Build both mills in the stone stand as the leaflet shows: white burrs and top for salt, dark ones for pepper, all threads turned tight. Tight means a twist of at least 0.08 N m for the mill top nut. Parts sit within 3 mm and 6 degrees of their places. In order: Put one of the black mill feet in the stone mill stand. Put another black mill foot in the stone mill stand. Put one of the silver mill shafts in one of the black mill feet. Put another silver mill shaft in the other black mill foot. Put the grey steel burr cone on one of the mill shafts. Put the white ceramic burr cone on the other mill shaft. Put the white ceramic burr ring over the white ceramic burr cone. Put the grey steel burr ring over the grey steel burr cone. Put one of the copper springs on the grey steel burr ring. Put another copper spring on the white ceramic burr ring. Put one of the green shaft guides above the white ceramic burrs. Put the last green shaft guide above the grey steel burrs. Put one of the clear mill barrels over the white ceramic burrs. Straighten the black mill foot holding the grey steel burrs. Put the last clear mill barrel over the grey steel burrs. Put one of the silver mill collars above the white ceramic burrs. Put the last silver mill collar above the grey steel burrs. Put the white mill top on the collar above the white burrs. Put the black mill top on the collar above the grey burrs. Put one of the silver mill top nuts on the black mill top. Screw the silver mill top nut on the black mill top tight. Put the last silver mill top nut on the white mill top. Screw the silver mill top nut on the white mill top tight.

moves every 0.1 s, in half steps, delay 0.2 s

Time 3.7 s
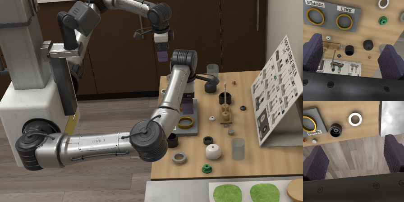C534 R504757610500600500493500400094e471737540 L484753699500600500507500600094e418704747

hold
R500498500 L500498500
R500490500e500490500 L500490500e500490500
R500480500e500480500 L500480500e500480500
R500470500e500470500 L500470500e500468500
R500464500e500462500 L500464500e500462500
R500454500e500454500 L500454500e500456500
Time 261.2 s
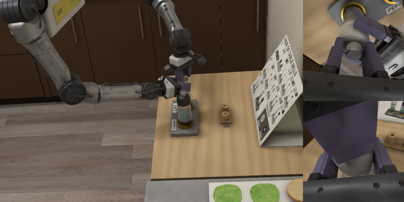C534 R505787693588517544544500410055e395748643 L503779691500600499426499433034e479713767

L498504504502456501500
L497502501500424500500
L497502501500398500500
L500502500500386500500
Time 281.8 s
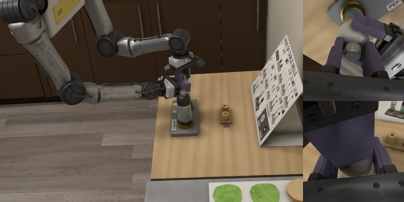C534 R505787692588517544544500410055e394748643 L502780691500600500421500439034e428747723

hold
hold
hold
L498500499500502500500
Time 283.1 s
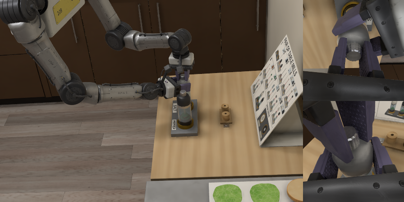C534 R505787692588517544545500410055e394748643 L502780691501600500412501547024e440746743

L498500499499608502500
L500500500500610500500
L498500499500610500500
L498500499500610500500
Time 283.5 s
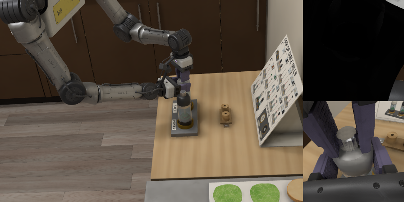C534 R505787692588517544545499410055e394748643 L502780691500600500470500595024e449741753

L498500499500610500500
L500500500500612500500
L500500500502610501500
L500500500502610501500
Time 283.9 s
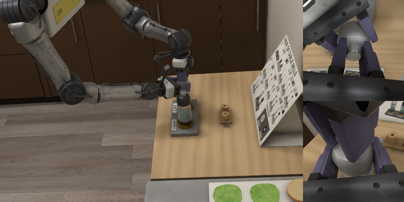C534 R505787693588517544545499410055e394748643 L502780691501600500547500588024e457735759

L499500502500610500500
L499500502499610502500
L499500502500612500500
L500500500500610500500
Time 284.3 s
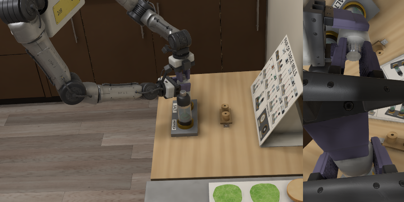C534 R505787693588517544545499410055e394748643 L502780691501600500596500529024e464729764

L500500500500610500500
L500500500500610500500
L500500500500610500500
L500500500500612500500
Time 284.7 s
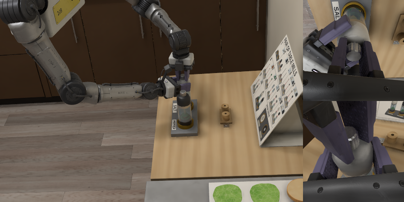C534 R505787693588518544544500410055e395748643 L502780691500600500588500453024e471723766

L500500500500612500500
L500500500500610500500
L500500500500610500500
L500500500500610500500
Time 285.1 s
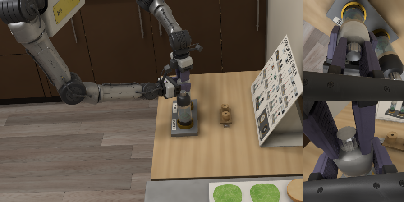C534 R505787693588518544544500410055e395748643 L502780691500600500529500404024e476716767

L500500500500610500500
L500500500500610500500
L500500500500608500500
L500500500500576500500
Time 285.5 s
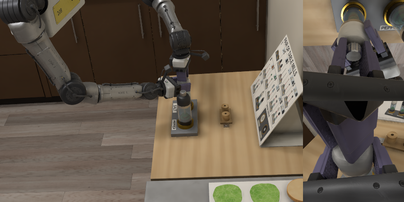C534 R505787693588517544544500410055e395748643 L502780691500600500453500412024e480711767

L500500500500534500500
hold
hold
L500500500500500500510
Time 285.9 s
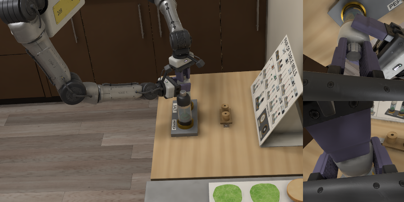C534 R505787692588517544544500410055e394748643 L502780691500600500420500440024e482708766

L500500500500500500509
hold
hold
hold
L500500500500488500500
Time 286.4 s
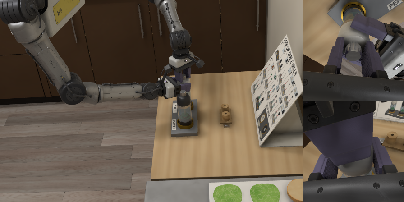C534 R505787693588517544544500410055e395748643 L502780691500600500420500440033e482708766

L500500500500470500500
L500500500500438500500
L503500499500410500500
L500500500500392500500
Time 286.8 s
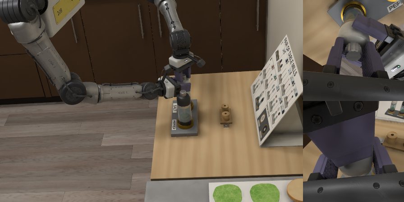C534 R505787693588517544544500410055e395748643 L502780691500600500429500430033e481710767

L500500500500386500500
L500500500500386500500
L500500500500386500500
L500500500500386500500
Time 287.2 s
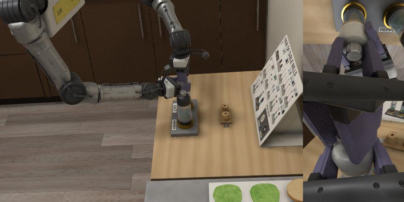C534 R505787693588517544544500410055e395748643 L502780691500600500497500400033e477716767

L500502500500386500500
L500500500500386500500
L500500500500386500500
L500500500500388500500
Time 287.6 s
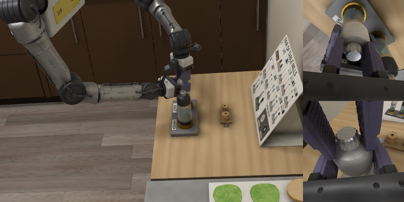C534 R505787693588517544544500410055e395748643 L503780691500600500571500429033e471722766

L500502500502386501500
L498500499502386501500
L499500497500386500500
L500500500500388500500e471528487
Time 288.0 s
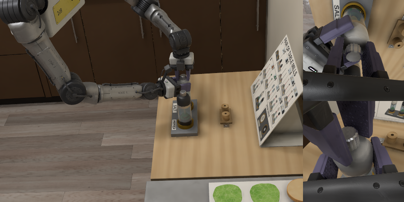C534 R505787693588517544544500410055e395748643 L503780691500600500600500503033e465728764

L500502500500390500500
L500500500501422498500
L498500499500464500500
hold
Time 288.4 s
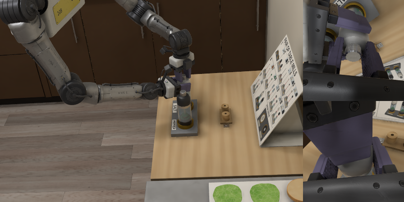C534 R505787693588518544544500410055e395748643 L502780691500600500570501572033e459734761

L502500501
hold
L500500500500500500467
hold
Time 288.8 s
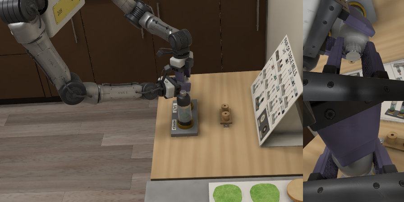C534 R505787693588517544544500410055e395748643 L503780691500600500564500577033e459734761

hold
hold
hold
hold
L500500500500504500500
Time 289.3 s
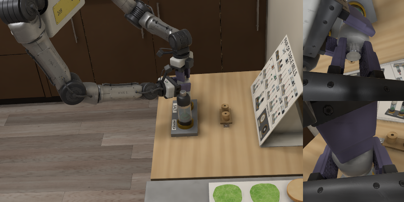C534 R505787693588517544544500410055e395748643 L503780691500600500564500577024e459734761

L500500500500536500500
L500500500501576498500
L500500500500602500500
L500500500500610500500
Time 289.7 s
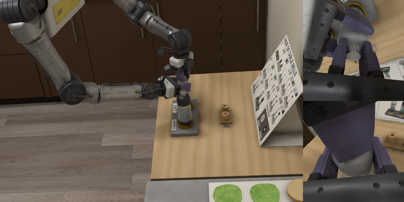C534 R505787693588517544544500410055e395748643 L502780691500600500581500558024e461732762

L500500500500612500500
L500500500500610500500
L500500500500610500500
L500500500500610500500
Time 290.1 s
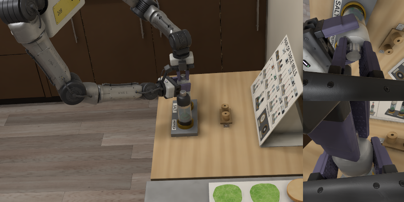C534 R505787693588517544544500410055e394748643 L503780691500600500599500484024e468725765

L500500500500610500500
L500500500500610500500
L500500500500610500500
L500500500500610500500
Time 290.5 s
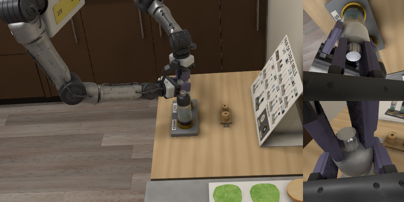C534 R505787693588517544544500410055e394748643 L503780691500600500559500419024e474719766

L499500502500610500500
L499500502500612500500
L499500502500612500500
L500500500500610500500
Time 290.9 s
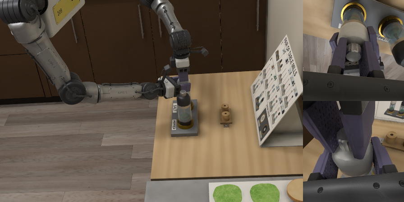C534 R505787693589517543543500410055e394748644 L502780691500600500486500401025e478714767

L500500500500576500500
L500500500500536500500
hold
hold
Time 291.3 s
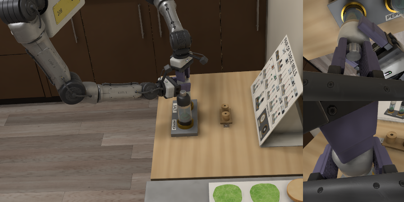C534 R505787693589517543544500410055e394748644 L502780691500600500438500422024e481710767

L500500500500524500500
L500500500500542500500
L500500500500536500500
hold
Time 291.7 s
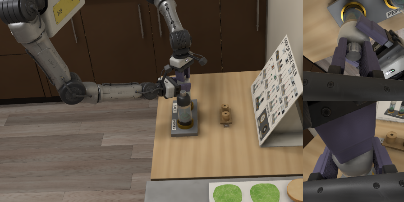C534 R505787692589518543543500410055e394748644 L502780691500600500427500431025e482709766

hold
hold
R500500500500498500525 L500500500500502500519
hold
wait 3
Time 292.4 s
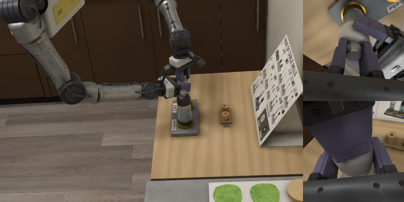C534 R505787692589517543544500410055e394748644 L502780691500600500423500436024e482708766

hold
hold
hold
R487498494 L500490500
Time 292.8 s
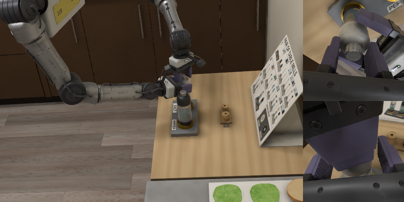C534 R505787692588517543544500410080e394748643 L502780691500600500423500436043e482708766

R467494486 L500468500
R442490473 L500442500
R424486463 L500424500
R417476460 L501412498
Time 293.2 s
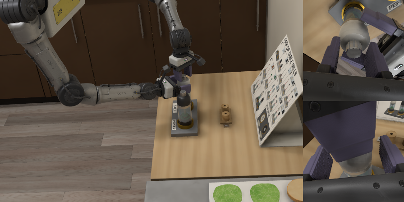C534 R501786690588518544544500410080e388750638 L502776691500600500423500437043e483706768

R421460462 L500410500
R432452466 L500418500
R446454473 L500430500
R466466483 L500454500
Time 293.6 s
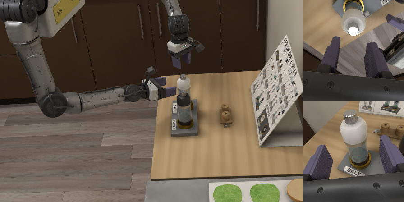C534 R485780682588518543544500410080e372752625 L502758691500600500423500437043e486699771

R485484494 L502478501
hold
R500500500
hold
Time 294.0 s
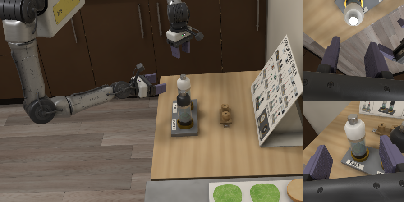C534 R479775679588518544544500410080e367752621 L502750691500600500423500437043e487696771

hold
hold
hold
hold
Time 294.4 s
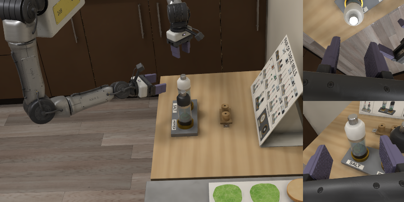C534 R479774679588517544544500410080e367751621 L502750691500600500423500437043e487696771

hold
hold
hold
hold
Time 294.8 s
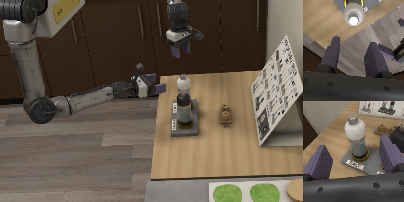C534 R479775679588517544544500410080e367751621 L502750691500600500423500437043e487696771

done
